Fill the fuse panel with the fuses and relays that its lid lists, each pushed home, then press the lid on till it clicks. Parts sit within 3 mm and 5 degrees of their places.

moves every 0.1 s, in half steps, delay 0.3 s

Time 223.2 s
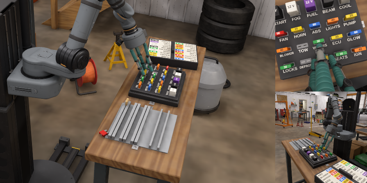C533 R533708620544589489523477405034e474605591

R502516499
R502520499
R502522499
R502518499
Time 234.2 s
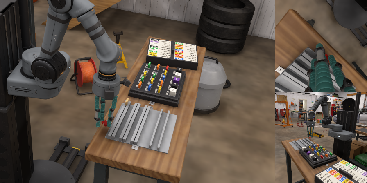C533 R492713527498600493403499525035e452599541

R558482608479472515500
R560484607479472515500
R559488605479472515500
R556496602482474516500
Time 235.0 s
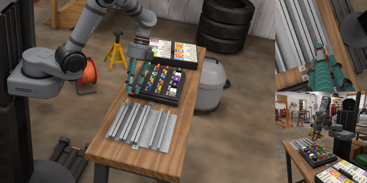C533 R518705572488590458403480485035e484606579

R501516504502498499500
R502504508
R504494513
R503486516
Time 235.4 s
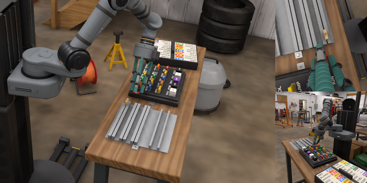C533 R523711581487586451406474479035e492612591

R504484522
R505488524
R507492523
R506492521
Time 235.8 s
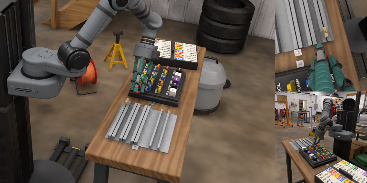C533 R523710583487586451406474479035e492612592

R505478515502498499500
R503462516504490501490
R509456535511464503500
R514458560518438503500
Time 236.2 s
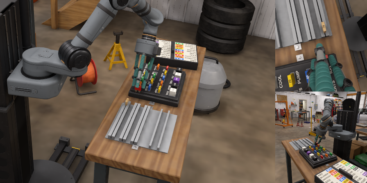C533 R524708587487587451406474479035e493613595

R517470578518422503500
R521484582515418500500
R521494582510416497500
R521498582507416496500
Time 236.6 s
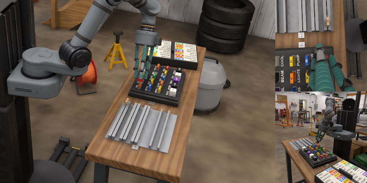C533 R526700596498590457415476453035e486608594

R521502583502416491500
R521506582497418489500
R519518578492422486500
R516530568489432485500
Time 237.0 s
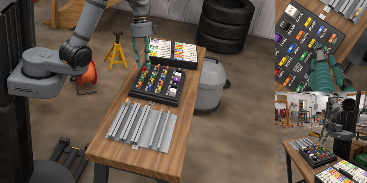C533 R531697613522593471460481410034e478605595

R510534545493456490500
R504530520499482496500
R503518503499494498500
hold
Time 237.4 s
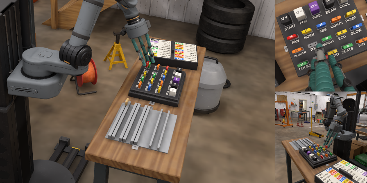C533 R535701630545588485514476404034e475605599

hold
hold
R500502500501502504500
R500502500503502510500
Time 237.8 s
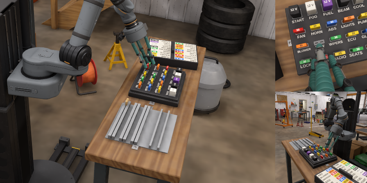C533 R536705633548587488522475406034e475606601

R502504499503500511500
R502504499503500511500
R501504498500500508500
R500506500
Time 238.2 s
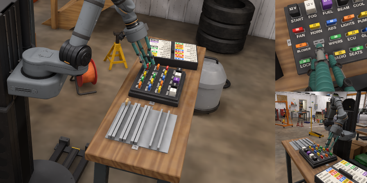C533 R536706633545589488522476405034e476606601

R500510500
R500512500
R500510500
R500512500
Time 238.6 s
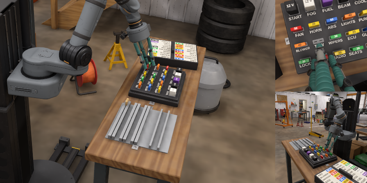C533 R536707632539591489523478405034e478607600

R502514499501502502500
R501516498
R501516498
R503520497
